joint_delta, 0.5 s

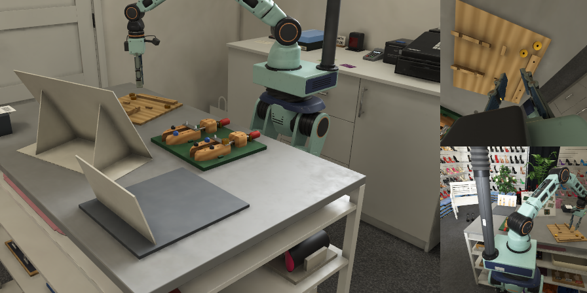R joints 37 47 -13 77 12 58 -15, 450 -418 103, 0 2 -100, -61 -79 -1, 37. Torso joints 429. Base. Camera 1462 1218 638, -61 -68 -40, -75 66 1

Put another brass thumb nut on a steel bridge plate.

R595611525300484582360500 B500500500
